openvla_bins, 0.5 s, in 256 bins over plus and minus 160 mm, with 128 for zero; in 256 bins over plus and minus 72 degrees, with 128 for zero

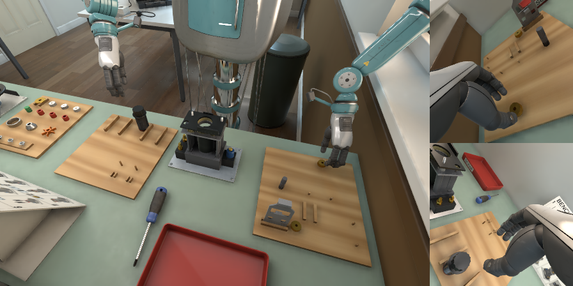R -282 -172 644, 0 68 74, 10 73 -67, 50, tips 15 15 124, 21 79 125, 4 79 125. L 343 40 651, 0 67 74, 2 -74 67, 36, tips 15 -22 124, 21 -72 125, 4 -72 125. Base. Camera 567, 1 -67 -74

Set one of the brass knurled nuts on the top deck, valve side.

127 128 128 128 128 128 134 128 128 128 128 128 128 128 128 128 127 135 135 128 128 128 96 128 128 128 128 128 128 128 128 128 128 128 128
